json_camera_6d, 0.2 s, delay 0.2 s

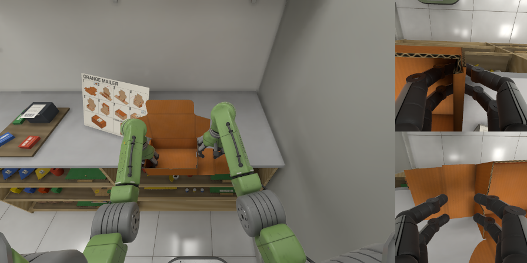R 52 97 763, -15 62 77, -99 -9 -11, 40, tips 19 -28 146, 18 28 146, -18 28 146, -18 -28 146. L -234 159 809, 1 67 75, -100 1 0, 3, tips 18 8 142, 18 -11 142, -18 -11 142, -18 7 142. Base. Head 0 48. Camera 1580, 0 -67 -75
{"right": {"position": [0.052, 0.097, 0.763], "rotation": [-0.002, 0.782, -0.623, -0.989, -0.092, -0.113], "gripper": 0.040, "thumb": [0.019, -0.028, 0.146], "index": [0.018, 0.028, 0.146], "middle": [-0.018, 0.028, 0.146], "ring": [-0.018, -0.028, 0.146]}, "left": {"position": [-0.234, 0.159, 0.809], "rotation": [0.010, 0.746, -0.666, -1.000, 0.013, 0.000], "gripper": 0.003, "thumb": [0.018, 0.008, 0.142], "index": [0.018, -0.011, 0.142], "middle": [-0.018, -0.011, 0.142], "ring": [-0.018, 0.007, 0.142]}, "base": [0.000, 0.000, 0.000], "head": [-0.002, 0.839]}

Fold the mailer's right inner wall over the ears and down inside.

{"right": {"position": [0.144, 0.135, 0.766], "rotation": [-0.044, 0.833, -0.551, -0.943, -0.217, -0.253], "gripper": 0.040, "thumb": [0.019, -0.027, 0.146], "index": [0.018, 0.028, 0.146], "middle": [-0.018, 0.028, 0.146], "ring": [-0.018, -0.028, 0.146]}, "left": {"position": [-0.235, 0.163, 0.811], "rotation": [0.010, 0.742, -0.670, -1.000, 0.013, -0.001], "gripper": 0.000, "thumb": [0.018, -0.014, 0.129], "index": [0.018, 0.021, 0.122], "middle": [-0.018, 0.021, 0.122], "ring": [-0.018, -0.027, 0.118]}, "base": [0.000, 0.000, 0.000], "head": [-0.002, 0.839]}
